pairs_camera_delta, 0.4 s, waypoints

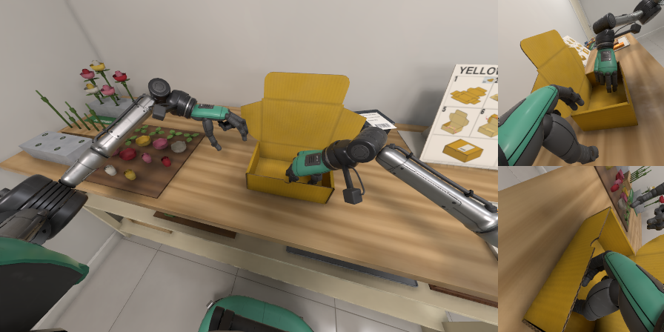R 169 48 517, 21 46 86, -95 -12 30, 25, tips 15 26 125, 24 66 126, 6 67 126, -10 40 66, -21 39 59. L -55 -75 509, 41 73 56, -91 36 20, 72, tips 15 -3 124, 24 -90 125, 6 -90 125, -10 -40 66, -21 -39 60. Base. Camera 1275, -4 -69 -72

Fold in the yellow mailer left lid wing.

R: position x=+2 y=+11 z=+10 rotation rx=-1.0 ry=+0.7 rz=-0.7 grip=+10 thumb thumb_x=+0 thumb_y=+0 thumb_z=+0 index index_x=+4 index_y=+22 index_z=+1 middle middle_x=+0 middle_y=+0 middle_z=+0 ring ring_x=+0 ring_y=+0 ring_z=+0 little little_x=+0 little_y=+0 little_z=+0 | L: position x=-24 y=-24 z=+24 rotation rx=-11.7 ry=-1.0 rz=-14.2 thumb thumb_x=+0 thumb_y=+0 thumb_z=+0 index index_x=+0 index_y=+0 index_z=+0 middle middle_x=+0 middle_y=+0 middle_z=+0 ring ring_x=+0 ring_y=+0 ring_z=+0 little little_x=+0 little_y=+0 little_z=+0 | base forward=+0 left=+0 turn_left=+0.0
